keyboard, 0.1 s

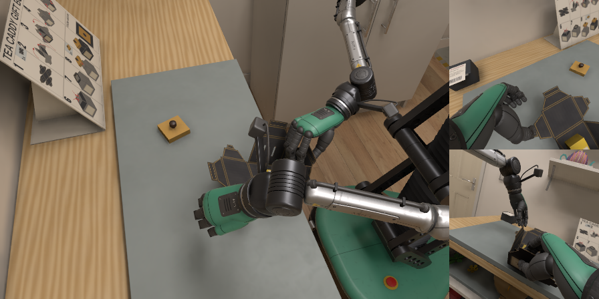R 158 665 497, -28 83 -48, -83 -46 -31, 0, tips 16 44 122, 21 56 125, 4 56 125, -12 54 122, -28 53 109. L -3 628 381, 12 89 45, 97 -19 12, 54, tips 15 -12 124, 21 -81 125, 4 -81 125, -12 -82 122, -28 -84 109. Base. Camera 742, -1 77 63, 100 2 0

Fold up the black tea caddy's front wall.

L> a3 w19 i1 x2 index 0 1 0 middle 0 1 0
